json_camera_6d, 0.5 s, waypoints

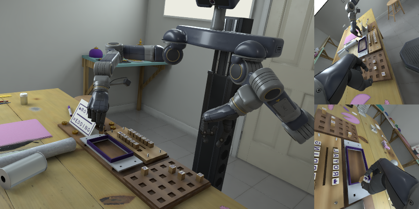R -221 88 1056, -11 94 32, 7 33 -94, 6, tips 15 32 124, 16 61 125, 7 45 65, -10 42 57, -22 41 52. L 171 112 815, -11 94 32, 86 25 -45, 13, tips 15 -27 124, 15 -67 126, 7 -44 74, -10 -40 66, -21 -39 59. Base. Camera 530, 10 -94 -32
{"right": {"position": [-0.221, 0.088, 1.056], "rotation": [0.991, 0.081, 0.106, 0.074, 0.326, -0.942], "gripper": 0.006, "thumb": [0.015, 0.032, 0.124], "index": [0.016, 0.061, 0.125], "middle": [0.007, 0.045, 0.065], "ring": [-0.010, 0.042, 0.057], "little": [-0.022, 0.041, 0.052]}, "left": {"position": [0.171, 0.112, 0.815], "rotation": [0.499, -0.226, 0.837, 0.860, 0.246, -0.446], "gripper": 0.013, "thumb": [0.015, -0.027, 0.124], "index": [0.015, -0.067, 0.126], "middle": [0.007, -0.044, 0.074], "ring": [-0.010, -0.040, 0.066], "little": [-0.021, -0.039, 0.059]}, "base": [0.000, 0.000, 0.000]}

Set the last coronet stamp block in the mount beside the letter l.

{"right": {"position": [-0.153, 0.103, 1.035], "rotation": [0.504, -0.222, 0.834, 0.857, 0.246, -0.453], "gripper": 0.000, "thumb": [0.016, 0.038, 0.122], "index": [0.016, 0.055, 0.123], "middle": [0.007, 0.045, 0.065], "ring": [-0.010, 0.043, 0.057], "little": [-0.022, 0.041, 0.052]}, "left": {"position": [0.170, 0.112, 0.815], "rotation": [0.499, -0.226, 0.837, 0.860, 0.246, -0.446], "gripper": 0.013, "thumb": [0.015, -0.027, 0.124], "index": [0.015, -0.066, 0.126], "middle": [0.007, -0.044, 0.074], "ring": [-0.010, -0.041, 0.065], "little": [-0.021, -0.039, 0.059]}, "base": [0.000, 0.000, 0.000]}
